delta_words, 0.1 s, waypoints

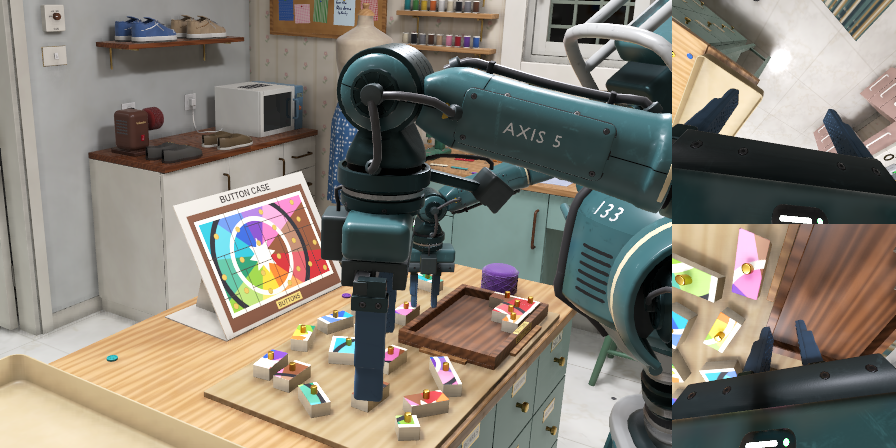R 196 622 1480, 1 100 3, 100 -1 1, 30. L 39 279 565, 0 100 0, -14 0 -99, 110. Base. Camera 1569, 1 30 96, 100 -2 0

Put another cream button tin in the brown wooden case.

R left 79 down 2 near 4 tipnear 1 ccw 3 L down 1 B500500500
